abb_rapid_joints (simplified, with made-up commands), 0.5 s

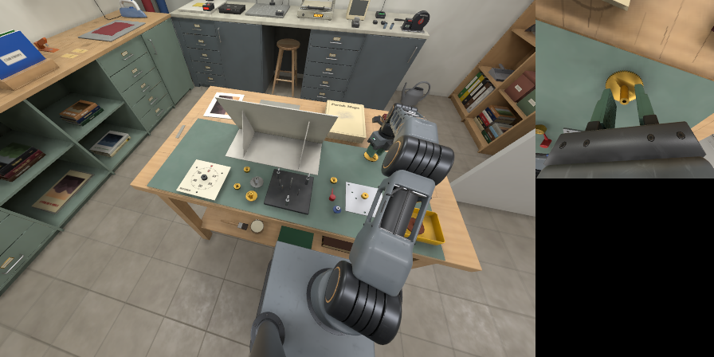R joints 13 55 57 0 68 -41, 647 -137 48, 0 0 -100, 47 -88 0, 32. Torso joints 474. Camera 9 184 630, 55 14 -83, 25 -97 0
MoveAbsJ [13.1,55.0,56.9,-0.2,68.1,-41.3], v10, fine, tool0;
g_MoveTo 31.6;
Set_torso [473.9];

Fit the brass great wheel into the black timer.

MoveAbsJ [13.1,55.0,57.0,-0.2,68.0,-41.4], v10, fine, tool0;
g_MoveTo 0.0;
